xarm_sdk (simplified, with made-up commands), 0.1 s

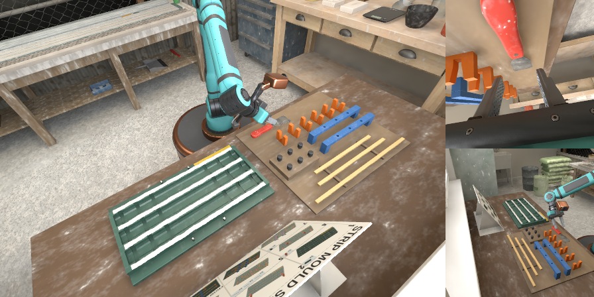R 500 -196 71, 25 66 -71, -93 36 0, 50. Base. Camera 822 -851 695, -45 50 -74, 80 59 -9
arm.set_servo_cartesian([500.1, -195.7, 71.4, -179.9, 45.0, -110.9])
arm.set_gripper_position(389)
base.move(0.0, 0.0, 0.0)

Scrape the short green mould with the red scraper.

arm.set_servo_cartesian([498.3, -194.1, 47.2, -180.0, 45.2, -111.0])
base.move(0.1, 0.0, 0.0)
